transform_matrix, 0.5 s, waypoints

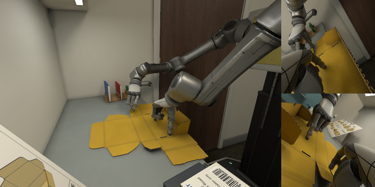R 712 -228 13, 27 25 -93, 30 90 33, 27, tips 15 21 122, 17 80 123, 7 47 80, -11 44 71. L 636 -42 14, 9 -1 -100, -12 99 -2, 72, tips 9 10 132, 16 -111 134, 7 -47 80, -11 -44 71. Base. Camera 892 441 343, -30 -90 -32, -95 32 -2
right matrix: -0.915 0.302 0.268 0.712 0.368 0.896 0.249 -0.228 -0.165 0.326 -0.931 0.013; gripper: 0.027; thumb: 0.015 0.021 0.122; index: 0.017 0.080 0.123; middle: 0.007 0.047 0.080; ring: -0.011 0.044 0.071
left matrix: -0.988 -0.121 0.093 0.636 -0.123 0.992 -0.010 -0.042 -0.091 -0.021 -0.996 0.014; gripper: 0.072; thumb: 0.009 0.010 0.132; index: 0.016 -0.111 0.134; middle: 0.007 -0.047 0.080; ring: -0.011 -0.044 0.071
base: 0.000 0.000 0.000

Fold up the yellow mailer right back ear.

right matrix: -0.915 0.302 0.267 0.715 0.368 0.896 0.249 -0.208 -0.164 0.326 -0.931 0.012; gripper: 0.028; thumb: 0.015 0.020 0.122
left matrix: -0.989 -0.120 0.086 0.635 -0.120 0.993 -0.001 -0.040 -0.085 -0.012 -0.996 0.002; gripper: 0.057; thumb: 0.010 0.006 0.133; index: 0.020 -0.098 0.137; middle: 0.006 -0.047 0.080
base: 0.000 0.000 0.001
